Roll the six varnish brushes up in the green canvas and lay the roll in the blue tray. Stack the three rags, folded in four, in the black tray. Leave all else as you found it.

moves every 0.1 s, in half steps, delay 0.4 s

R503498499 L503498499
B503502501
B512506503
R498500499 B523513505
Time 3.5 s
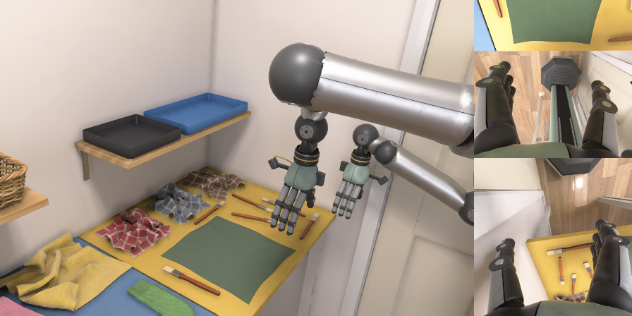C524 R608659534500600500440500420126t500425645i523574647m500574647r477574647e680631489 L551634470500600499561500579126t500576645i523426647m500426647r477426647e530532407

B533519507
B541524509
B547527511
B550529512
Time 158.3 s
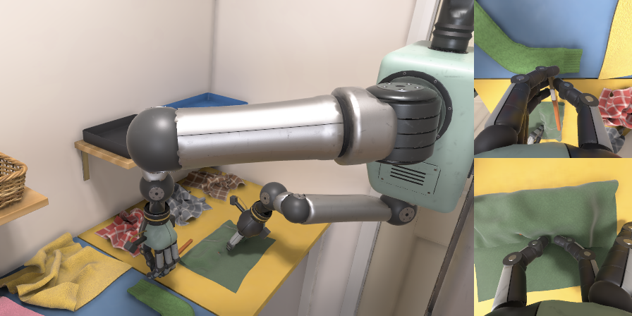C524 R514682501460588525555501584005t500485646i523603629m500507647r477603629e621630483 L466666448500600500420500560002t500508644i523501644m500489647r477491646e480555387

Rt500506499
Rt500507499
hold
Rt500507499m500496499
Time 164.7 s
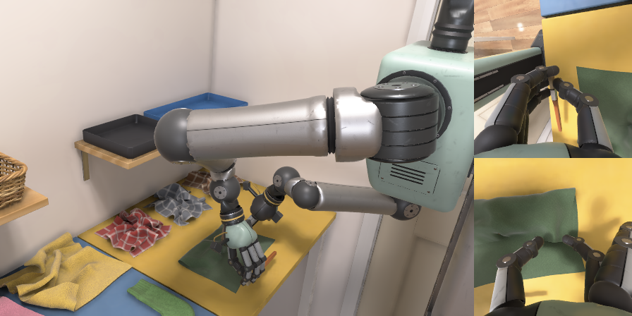C524 R524675513461588526555500584030t500475645i523601630m500523647r477600631e629631491 L525673454534589470433545558002t500508644i523500644m500489647r477491646e485566417

R505498503 L500514500
R504498502 L500508500
hold
hold
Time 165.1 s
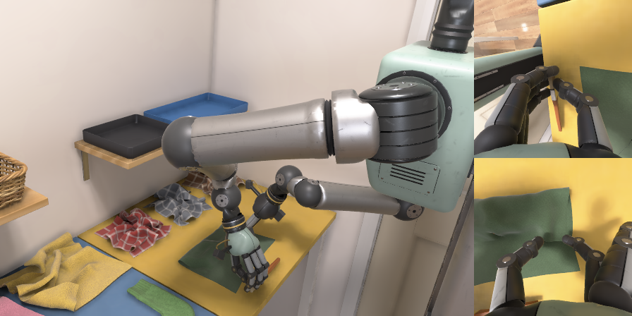C524 R526675514461588526555500584030t500475645i523601630m500523647r477600631e631631491 L526678454535588469434547558002t500508644i523500644m500488647r477491646e487570420

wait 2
L503500499t500492497m500511496r500504498
R503498499 L503502499t500497499m500504499r500502500
Lt500501500m500499500r500499500
Li500499500
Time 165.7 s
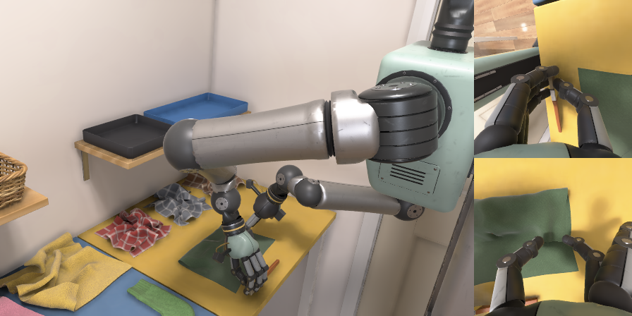C524 R526675515461588526555500584030t500475645i523601630m500523647r477600631e631631491 L526680454535589469434547559002t500508644i523500644m500488647r477491646e487571420

L501500498i500498500r500499500
Lt500501500m500499500r500499500
Lt500503500i500496500m500498500r500497500
Lt500507500i500489501m500494499r500494500
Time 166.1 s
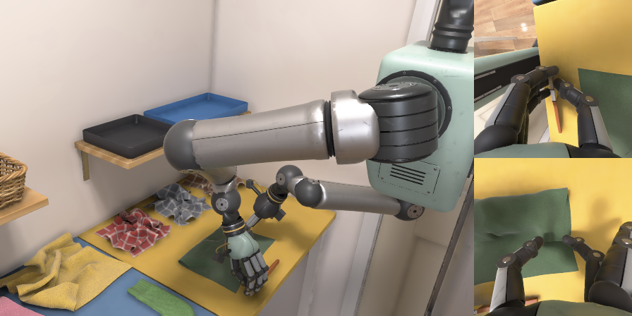C524 R526675515461588526555500584030t500475645i523601630m500523647r477600631e631631491 L526680454535589470434547559005t500510645i523500644m500487648r477490647e487571420

Lt500510500i500483502m500492499r500491500
Lt500512500i500483502m500491499r500489500
Lt500509500i500488501m500495499r500492500
Lm500498500r500496500
